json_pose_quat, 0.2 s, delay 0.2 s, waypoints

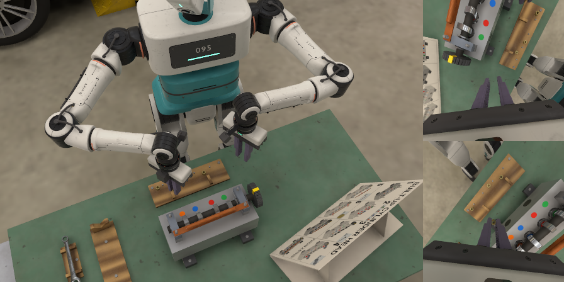R 423 -180 125, 0 0 -100, 76 65 0, 12. L 387 60 169, 0 1 -100, -79 -61 0, 22. Base. Camera 1039 -197 1342, -52 12 -84, 26 96 -2
{"right": {"position": [0.423, -0.180, 0.125], "rotation": [0.001, 0.421, 0.907, 0.000], "gripper": 0.012}, "left": {"position": [0.387, 0.060, 0.169], "rotation": [0.002, -0.898, 0.439, 0.002], "gripper": 0.022}, "base": [0.000, 0.000, 0.000]}

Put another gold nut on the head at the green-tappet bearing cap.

{"right": {"position": [0.468, -0.188, 0.162], "rotation": [0.001, 0.291, 0.957, 0.000], "gripper": 0.000}, "left": {"position": [0.381, 0.042, 0.164]}}
